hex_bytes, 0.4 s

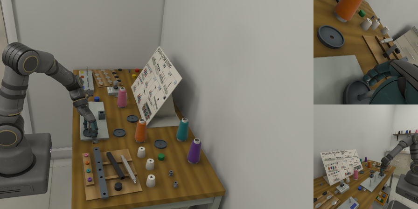R -222 755 1002, -1 100 -1, 66 0 -75, 67, tips 12 0 105, 18 79 105, 3 79 105. Base. Camera 780, 5 51 86, 100 -10 0

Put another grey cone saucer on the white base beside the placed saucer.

80C80E5507FA8026A02037FF7E980080181380180C815800800800800
